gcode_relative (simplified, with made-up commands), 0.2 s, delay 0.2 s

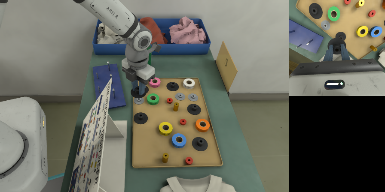R 525 112 156, 1 -1 -100, 50 -87 1, 22. Base. Camera 365 -398 720, 22 62 -75, 95 -32 1

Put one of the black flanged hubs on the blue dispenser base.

G91 G1 X-25.3 Y35.1 Z3.5 A-0.2 B-0.1 C-2.4 S17.2
